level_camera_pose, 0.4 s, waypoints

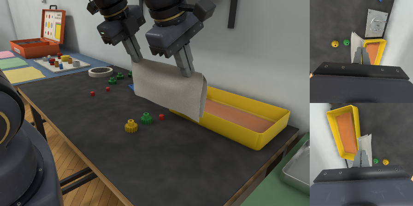R 71 136 476, 33 90 29, -67 44 -60, 2. L -51 135 609, 33 90 29, 67 -44 60, 3. Base. Camera 1144, 0 41 91, 100 1 0
R518534369533590529433544440002 L487534402533590529567456560003 B500500500

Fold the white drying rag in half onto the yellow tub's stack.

R534534362543582538439558445001 L504534396543582538561443554005
